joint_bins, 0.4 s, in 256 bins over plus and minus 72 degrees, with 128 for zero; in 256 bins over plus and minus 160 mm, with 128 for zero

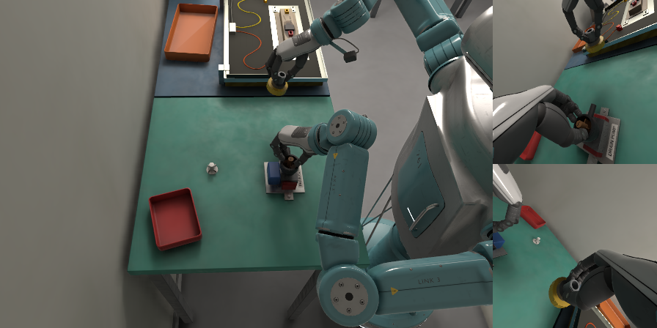R joints 146 71 -118 136 66 -64 58, 494 -257 151, 20 -4 -98, 96 21 19, 12, tips 15 31 124, 24 59 125, 6 58 125. L joints 88 13 -66 116 51 -96 57, 465 -42 93, 0 0 -100, -85 53 0, 23, tips 15 -28 125, 24 -66 125, 7 -65 125. Torso joints 197. Base. Camera 572 425 767, 0 -55 -84, -100 -4 3

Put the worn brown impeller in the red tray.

128 128 128 128 128 128 128 0 128 128 128 128 128 128 128 128 128 125 132 126 136 118 132 131 34 128 126 128 128 131 128 128 130 128 128 128 128 128
